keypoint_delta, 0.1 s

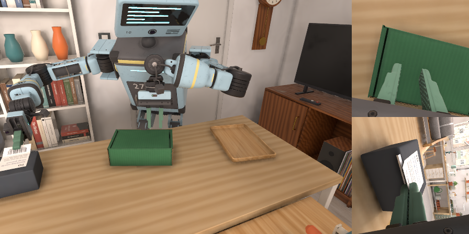R -518 408 607, 38 31 -87, 12 -95 -29, 0. L -69 361 692, 1 97 -25, -100 0 -5, 28. Base. Camera 494, 1 43 90, 100 -2 0

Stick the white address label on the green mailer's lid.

R501483499500496500499504502 L500500500 B500500500
